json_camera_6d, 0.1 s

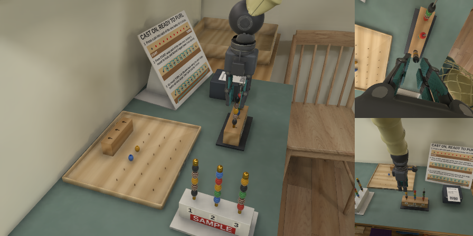R 172 -59 907, 0 82 57, 94 19 -27, 26. Base. Camera 1443, 0 -82 -57
{"arm": {"position": [0.172, -0.059, 0.907], "rotation": [0.333, -0.539, 0.774, 0.943, 0.188, -0.274], "gripper": 0.026}, "base": [0.000, 0.000, 0.000]}

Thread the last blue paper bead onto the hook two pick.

{"arm": {"position": [0.173, -0.068, 0.901], "rotation": [0.333, -0.539, 0.774, 0.943, 0.188, -0.274], "gripper": 0.026}, "base": [0.000, 0.000, 0.000]}
